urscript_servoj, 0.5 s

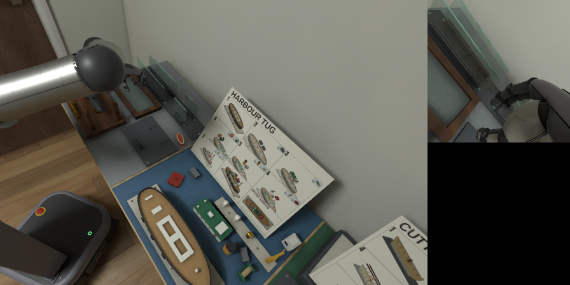R joints 130 56 36 119 61 67 -83, 486 -250 953, -6 -5 -100, 85 -53 -3, 33, tips 13 16 105, 20 62 106, 5 62 105, -8 34 56. Torso joints 795. Base. Camera -81 -680 1565, 60 9 -80, 34 -93 15
servoj([2.2651, 0.9774, 0.6218, 2.0689, 1.0691, 1.1767, -1.4523])
rq_move(151)
set_thumb([0.013, 0.016, 0.105])
set_index([0.020, 0.062, 0.106])
set_middle([0.005, 0.062, 0.105])
set_ring([-0.008, 0.034, 0.056])
set_torso([0.795])
set_base([0.000, 0.000, 0.0000])

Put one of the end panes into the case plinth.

servoj([2.3309, 1.2104, 0.5060, 1.7577, 1.0706, 0.9022, -1.8612])
set_thumb([0.012, 0.016, 0.105])
set_ring([-0.008, 0.034, 0.055])
set_base([0.000, 0.000, -0.0001])
